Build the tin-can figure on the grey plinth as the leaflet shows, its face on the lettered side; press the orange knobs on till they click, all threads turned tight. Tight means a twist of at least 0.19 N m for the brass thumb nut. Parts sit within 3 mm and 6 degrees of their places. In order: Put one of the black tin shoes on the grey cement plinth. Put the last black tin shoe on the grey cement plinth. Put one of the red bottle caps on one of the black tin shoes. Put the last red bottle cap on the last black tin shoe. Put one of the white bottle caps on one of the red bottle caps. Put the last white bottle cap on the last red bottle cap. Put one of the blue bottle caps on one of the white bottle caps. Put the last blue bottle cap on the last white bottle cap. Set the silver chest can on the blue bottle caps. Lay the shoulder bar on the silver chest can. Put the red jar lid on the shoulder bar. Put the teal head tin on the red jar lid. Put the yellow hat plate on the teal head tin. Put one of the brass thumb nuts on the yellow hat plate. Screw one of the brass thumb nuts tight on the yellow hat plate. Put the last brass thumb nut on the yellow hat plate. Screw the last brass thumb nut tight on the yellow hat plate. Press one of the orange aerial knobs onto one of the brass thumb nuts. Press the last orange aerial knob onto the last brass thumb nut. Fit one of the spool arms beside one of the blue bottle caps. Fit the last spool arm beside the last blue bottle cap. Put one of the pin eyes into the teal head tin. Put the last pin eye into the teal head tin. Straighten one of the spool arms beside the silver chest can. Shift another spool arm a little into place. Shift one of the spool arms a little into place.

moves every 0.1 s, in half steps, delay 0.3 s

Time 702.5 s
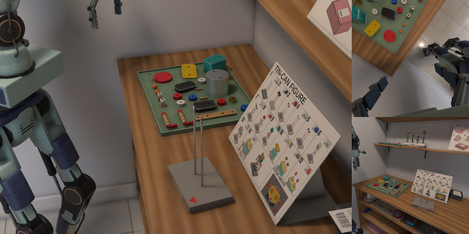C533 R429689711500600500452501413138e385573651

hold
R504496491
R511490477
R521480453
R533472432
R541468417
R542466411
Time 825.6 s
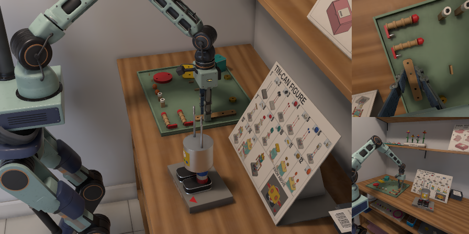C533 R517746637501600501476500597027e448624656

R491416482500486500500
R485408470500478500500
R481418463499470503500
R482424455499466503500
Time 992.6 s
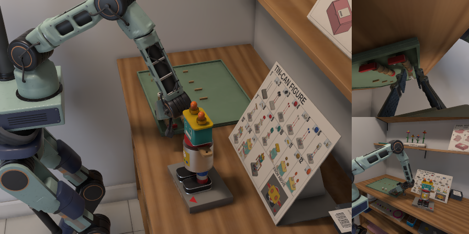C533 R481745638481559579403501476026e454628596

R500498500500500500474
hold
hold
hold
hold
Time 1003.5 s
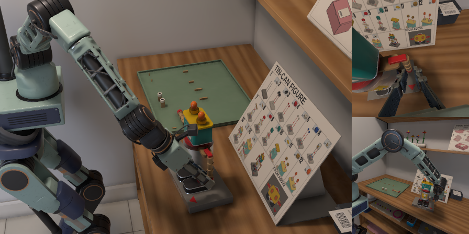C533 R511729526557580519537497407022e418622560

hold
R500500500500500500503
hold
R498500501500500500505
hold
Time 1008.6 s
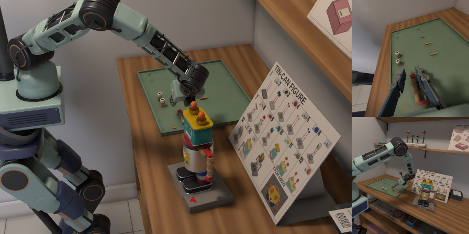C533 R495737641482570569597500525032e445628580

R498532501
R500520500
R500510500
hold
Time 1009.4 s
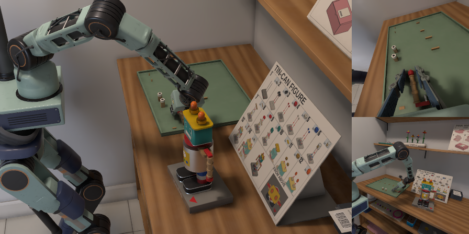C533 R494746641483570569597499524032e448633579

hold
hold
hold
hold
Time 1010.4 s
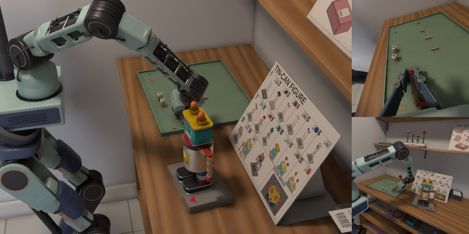C533 R494744641483570569597499524017e448632579

R504454478476522497500
R506462472472524498500
R507466470470526499500
R505470466469526500500
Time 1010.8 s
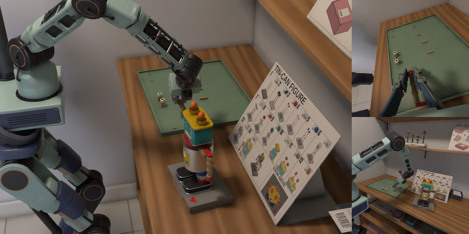C533 R495732639491577563599499515017e439618584

R505476462470524502500
R508478458471526504500
R508484458471526504500
R507486456471526506500
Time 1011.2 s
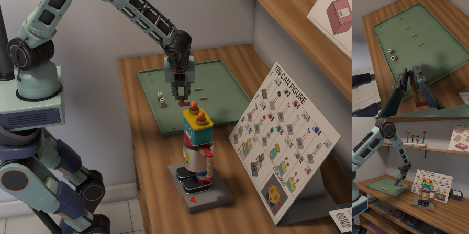C533 R496726634502587548600499499017e430604595

R507488456472524507500
R508490453471524508500
R508494453470526511500
R508494453470526511500
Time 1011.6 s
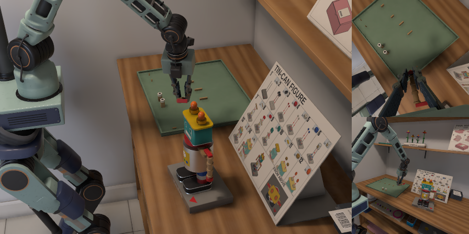C533 R498721624507597525597499477017e425598606

R507496452472526512500
R507498452473526514500
R506502454474526515500
R506502454474526515500
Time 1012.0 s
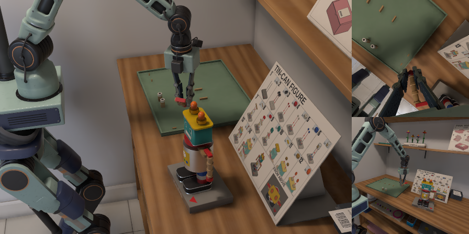C533 R499719614502600504591499459017e427598613

R506502454475526517500
R506502454476526519500
R506504454477526521500
R503504453479524520500
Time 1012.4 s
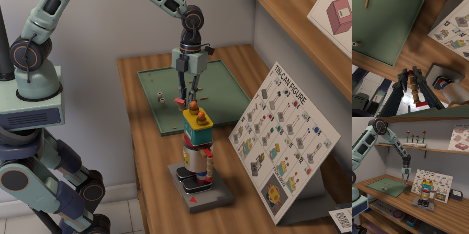C533 R500719603490599486581500442017e434602618

R504504455480524519500
R504504455480526522500
R506506454480526523500
R506508454483524524500
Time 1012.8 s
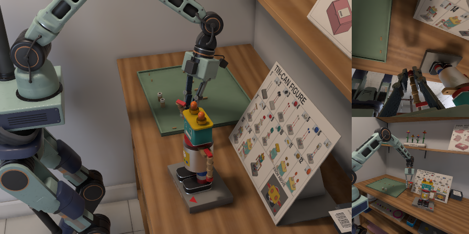C533 R502719593472592474569500427017e445612620

R504508451486524525500
R505510448487524522500
R504510446489520519500
R504510451493512513500
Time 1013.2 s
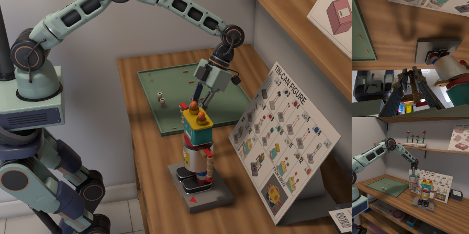C533 R503720585454583469555499417017e458628619

R504508460497506508500
R502504477
hold
hold
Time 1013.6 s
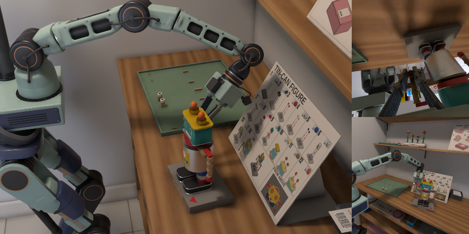C533 R504722573436572472540500408017e466648612

hold
R502502499499506498500
R502502499499510498500
R501502497497512499500
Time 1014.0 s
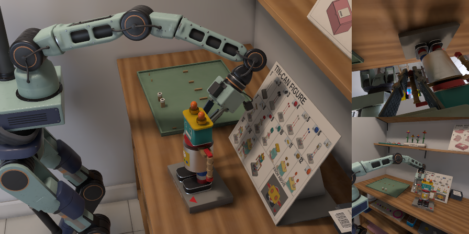C533 R504722570435571472540500408017e467651610

R502500499497510499500
R502500499500506500500
R500502500
R500500500500502500500
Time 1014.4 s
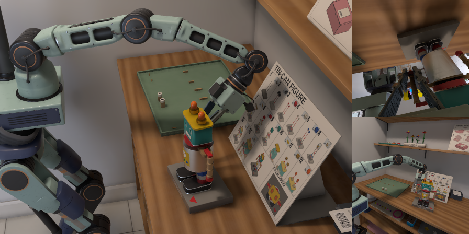C533 R504723570434571475534498406017e468654609

hold
hold
R500502500
R499504498
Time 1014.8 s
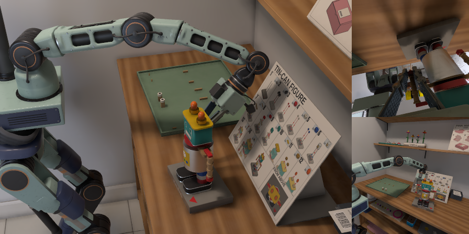C533 R504723570433571477531498405017e468656608

R501506497502500499500
R501508497
R500510500
R500510500
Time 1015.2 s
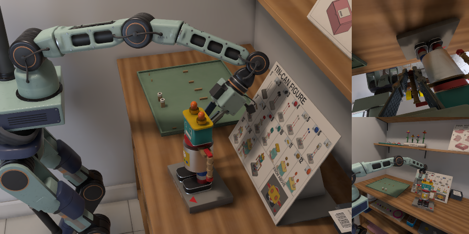C533 R504723569433571477531498405017e468656608

R500510500
R500510500
R500512500
R500512500
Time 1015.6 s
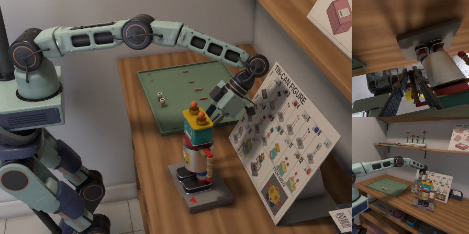C533 R505725569434571478531499405017e468657607

R500510500
hold
hold
hold
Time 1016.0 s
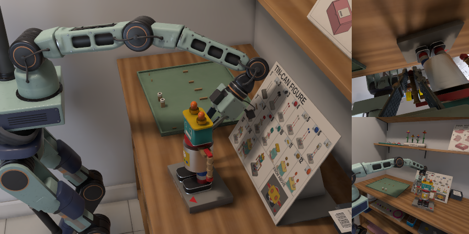C533 R504728569434571478531499405017e468658607

R502500499
R504502498
R502506499
R501508497
R499506498500500500500
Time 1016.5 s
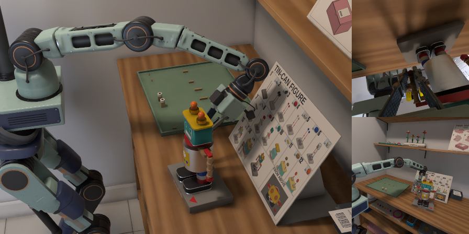C533 R505728569434572478531499405017e468659607

hold
hold
R500502500500500500510
R500502500500500500504
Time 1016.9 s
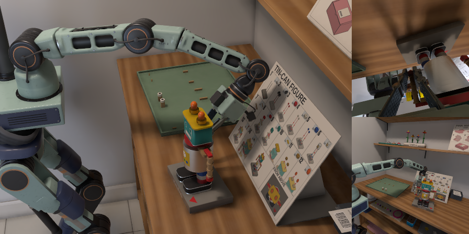C533 R505729569434571477531498405017e469660607

hold
hold
hold
hold
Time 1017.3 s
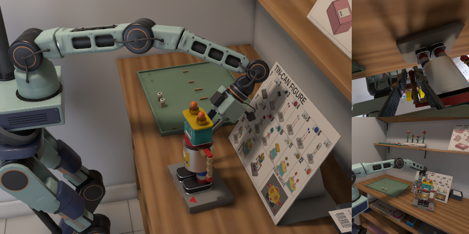C533 R505729569434571477531498405022e469660607

hold
R502500499
hold
R499500498
R499500498
hold
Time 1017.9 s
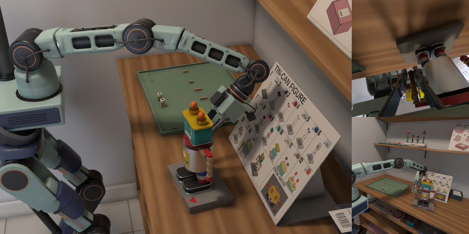C533 R505729569434571477531498405021e469660607

R502500499500500500504
R502500499
R500500500500500500506
hold
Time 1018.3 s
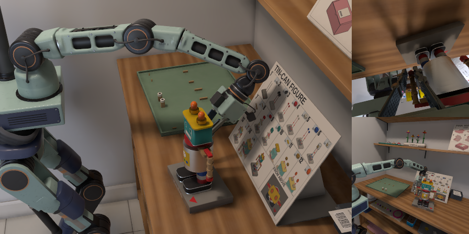C533 R505729569434571477531498405022e469660607

R500500500500500500506
hold
hold
hold
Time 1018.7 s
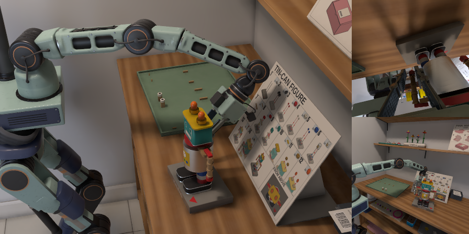C533 R505729568434571477531498405030e469660606

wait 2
R508498503502500495500
R516496505504500487500
R527492509507500478500
R533490512510500470500
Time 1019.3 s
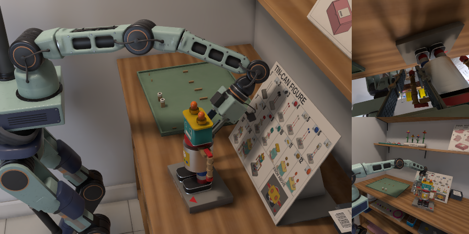C533 R505729568434572478531498405035e469661606

R536490513510500470500
R531488513509500473500
R522488525506502481500
R507482541504504489500
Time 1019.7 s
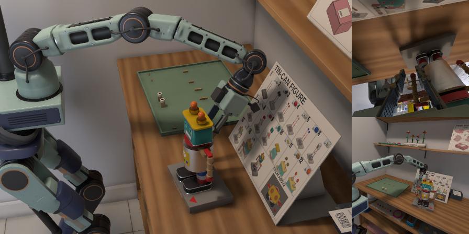C533 R511727571447583482530498405035e467651606

R497480560503510492500
R491480574504518489500
R483482576503526487500
R479486573503530485500
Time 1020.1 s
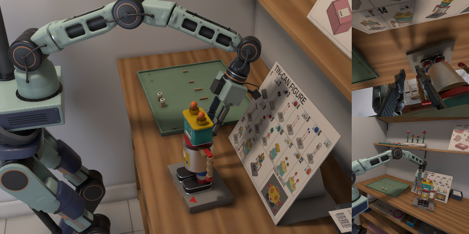C533 R515724577457589486528498404035e463640608

R476492573503532483497
R474494572502532481500
R472496573500532482500
R471498571500532482500
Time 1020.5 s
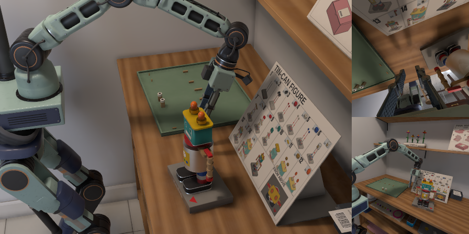C533 R511721593465594495509498400035e457626614

R471502571500534482500
R470502569498532483500
R467504568496532484500
R466506569496532484500
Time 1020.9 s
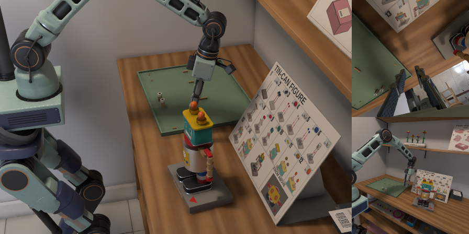C533 R506721607477597501487498401032e446612620

R466506566495532485500
R468508566495532485500
R466510569492532484500
R466512566490532485500
